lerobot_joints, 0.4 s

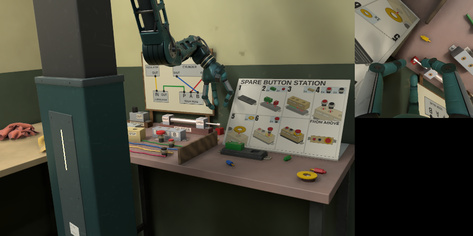R joints -21 14 85 -44 -92 -89, 493 63 136, 15 -1 -99, -30 95 -6, 39, tips 0 -28 152, 24 14 152, -24 14 152. Torso joints 789. Base. Camera -522 -747 366, 68 70 -21, 71 -71 -6
{"j1.pos": -20.5, "j2.pos": 14.1, "j3.pos": 84.6, "j4.pos": -43.8, "j5.pos": -92.2, "j6.pos": -88.8, "grip.pos": 27, "thumb_x.pos": 0.0, "thumb_y.pos": -28.1, "thumb_z.pos": 152.1, "index_x.pos": 24.0, "index_y.pos": 13.8, "index_z.pos": 152.3, "middle_x.pos": -24.5, "middle_y.pos": 14.1, "middle_z.pos": 152.1, "t1.pos": 788.9, "forward.pos": 0.0, "left.pos": 0.0, "turn_left.pos": 0.0}

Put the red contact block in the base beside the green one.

{"j1.pos": -22.5, "j2.pos": 15.9, "j3.pos": 68.6, "j4.pos": -45.3, "j5.pos": -73.7, "j6.pos": -84.2, "grip.pos": 27, "thumb_x.pos": 0.0, "thumb_y.pos": -28.3, "thumb_z.pos": 152.2, "index_x.pos": 23.9, "index_y.pos": 13.6, "index_z.pos": 152.0, "middle_x.pos": -24.6, "middle_y.pos": 14.4, "middle_z.pos": 152.0, "t1.pos": 788.9, "forward.pos": 0.0, "left.pos": 0.0, "turn_left.pos": 0.0}
